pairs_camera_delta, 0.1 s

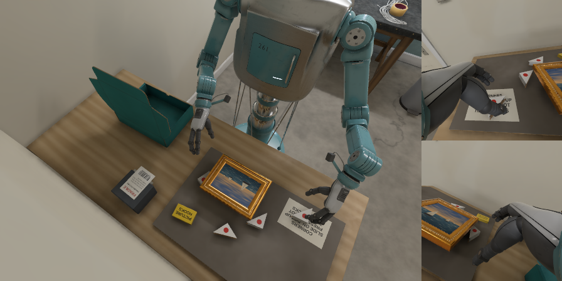R -24 12 915, 17 85 49, -51 50 -69, 96, tips 15 -12 123, 21 106 124, 4 106 125. L 338 221 805, -48 38 79, 18 -84 51, 67, tips 15 -6 125, 21 -88 126, 4 -88 126. Base. Camera 922, -1 -52 -85

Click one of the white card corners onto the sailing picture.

R: position x=+0 y=+0 z=+0 thumb thumb_x=+0 thumb_y=+0 thumb_z=+0 index index_x=+0 index_y=+0 index_z=+0 middle middle_x=+0 middle_y=+0 middle_z=+0 | L: position x=+8 y=+9 z=+4 rotation rx=+0.1 ry=+7.1 rz=+11.5 grip=+11 thumb thumb_x=+0 thumb_y=+6 thumb_z=-1 index index_x=+0 index_y=-5 index_z=-1 middle middle_x=+0 middle_y=-5 middle_z=-1
